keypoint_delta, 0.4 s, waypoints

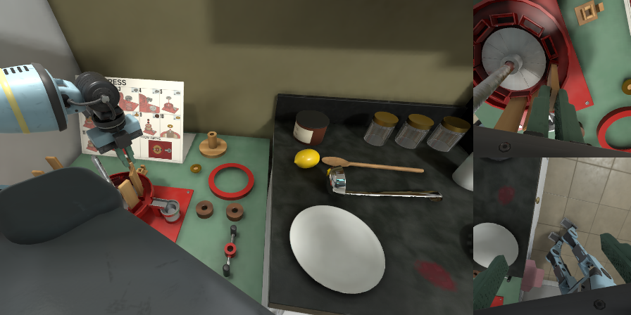R 392 153 14, 0 100 1, 29 1 -96, 110. L -303 436 454, -1 100 1, 70 0 72, 8. Base. Head 33 43. Camera 1414, 0 68 73, 100 0 0

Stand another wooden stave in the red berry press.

R500500500 L499507500495499494506499506 B500500500
